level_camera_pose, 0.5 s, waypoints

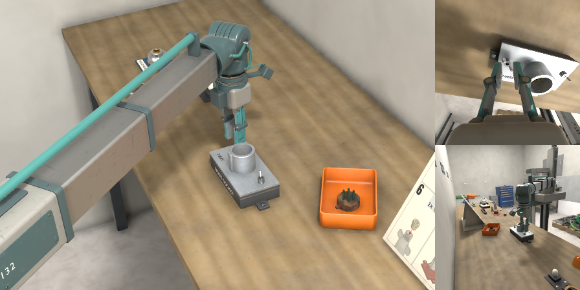R -26 891 1305, 0 100 0, 63 0 -78, 20. Base. Camera 971, -4 57 82, 100 7 0
R493723576500600500563500422020 B500500500

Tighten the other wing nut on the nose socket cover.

R493726576500600500575500434020
